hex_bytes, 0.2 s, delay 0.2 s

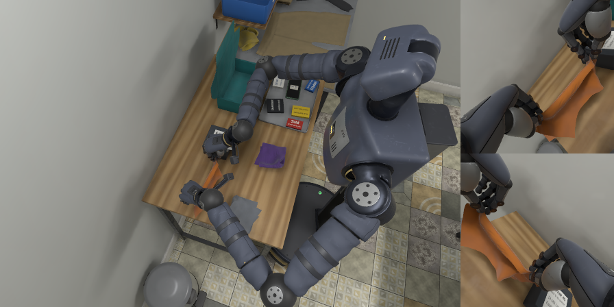R -75 1058 530, 0 100 0, -100 0 10, 0, tips 15 38 125, 22 51 126, 5 50 126, -12 47 122, -27 49 109. L -138 1057 368, -1 100 0, 76 0 -65, 0, tips 16 -48 121, 18 -59 126, 4 -51 123, -12 -50 122, -27 -52 109. Base. Camera 1217, -1 89 46, 100 1 0

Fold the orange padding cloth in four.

81C7A6848805809801FFF80080080080080080080080080080080080080080080081D85884B7F880B7FEFFF800800800800800800800800800800800800800800800800800800
